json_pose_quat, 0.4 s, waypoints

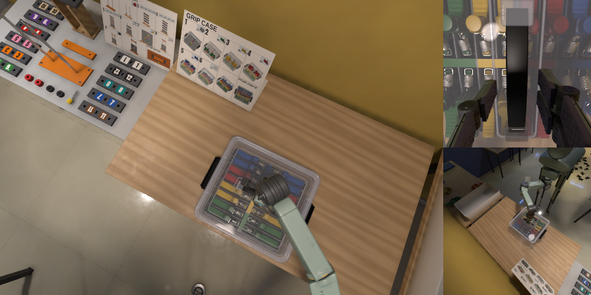R 778 151 171, 0 0 -100, 100 0 0, 46. Base. Camera 669 253 1090, 22 11 -97, 46 -89 0
{"arm": {"position": [0.778, 0.151, 0.171], "rotation": [0.001, 0.706, 0.708, -0.001], "gripper": 0.046}, "base": [0.000, 0.000, 0.000]}

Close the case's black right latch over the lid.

{"arm": {"position": [0.772, 0.064, 0.195], "rotation": [-0.029, 0.706, 0.708, 0.010], "gripper": 0.005}}
